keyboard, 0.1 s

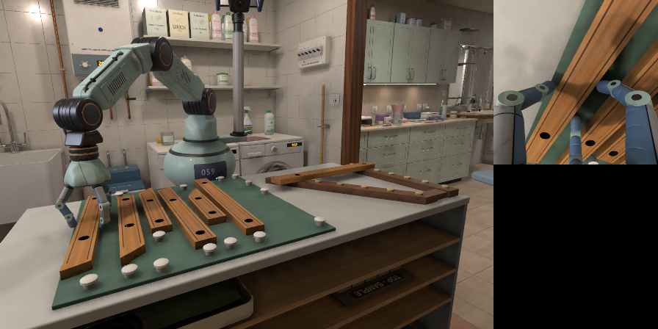R -382 266 645, -1 100 0, 92 1 39, 73, tips 0 -45 147, 39 22 147, -39 22 147. Base. Camera 294, -1 21 98, 100 3 0

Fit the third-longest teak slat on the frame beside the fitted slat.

> x3 thumb 0 5 0 index -5 -3 0 middle 5 -3 0
